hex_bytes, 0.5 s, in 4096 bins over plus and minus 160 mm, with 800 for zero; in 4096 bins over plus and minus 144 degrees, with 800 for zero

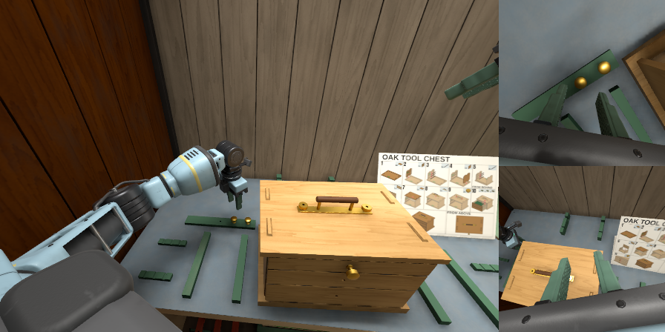R 401 67 387, -21 72 66, 95 0 30, 34. L -54 487 555, 4 100 4, 61 1 -79, 42. Base. Head 30 31. Camera 600, 0 51 86, 100 0 0

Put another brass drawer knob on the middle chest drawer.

800800800800800800B037BD8519D57F27DF8529D7800800800800800
